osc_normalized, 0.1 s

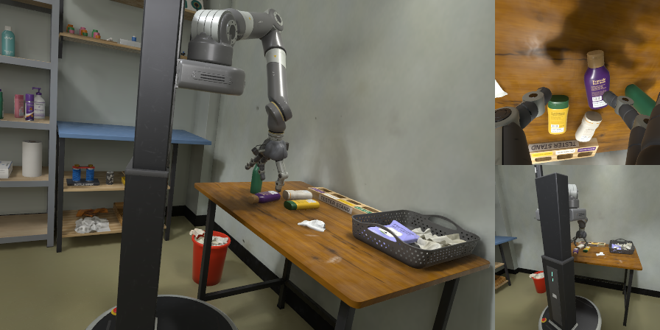R 355 125 865, 10 20 -98, -37 92 15, 81, tips 0 -53 176, 30 124 158, 0 51 178, -30 125 157. Base. Camera -46 -1096 1162, 23 95 -19, 97 -21 13

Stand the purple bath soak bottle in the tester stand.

[-0.037, 0.065, -0.030, -0.010, -0.106, 0.088, -0.08, 0.000, 0.000, 0.000, 0.000, 0.000, 0.000, 0.000, 0.000, 0.000, 0.000, 0.000, 0.000, 0.000, 0.000, 0.000]
